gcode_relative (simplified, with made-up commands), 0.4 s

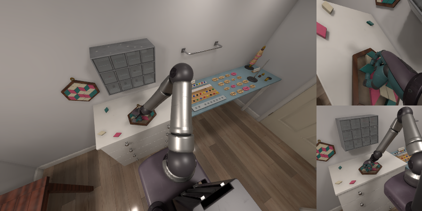R 524 83 19, 0 0 -100, 87 49 0, 17, tips 17 24 107, 17 68 107, 6 44 66, -10 41 59, -21 40 54. Base. Camera 12 122 796, 57 -26 -78, -42 -91 0

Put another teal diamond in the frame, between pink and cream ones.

G91 G1 X0.1 Y-0.5 Z-1.2 A0.0 B0.0 C0.0 S22.4
M100 (thumb) -0.5 -7.7 1.7
M100 (index) -1.4 7.3 1.4
